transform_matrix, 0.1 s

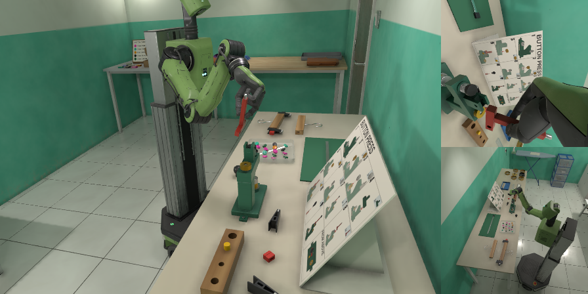R 624 -437 293, 10 -77 -63, 93 29 -21, 2, tips 15 33 124, 16 57 126, 7 45 65, -10 42 58. Base. Camera 1100 -1159 574, -57 72 -41, 80 60 -6
matrix: -0.344 0.933 0.102 0.624 0.569 0.294 -0.768 -0.437 -0.747 -0.206 -0.633 0.293; gripper: 0.002; thumb: 0.015 0.033 0.124; index: 0.016 0.057 0.126; middle: 0.007 0.045 0.065; ring: -0.010 0.042 0.058
base: 0.000 0.000 0.000

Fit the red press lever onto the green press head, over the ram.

matrix: -0.384 0.910 0.159 0.640 0.529 0.357 -0.770 -0.419 -0.757 -0.211 -0.618 0.287; gripper: 0.000; thumb: 0.014 0.040 0.122; index: 0.017 0.050 0.123; middle: 0.007 0.044 0.065; ring: -0.010 0.042 0.057
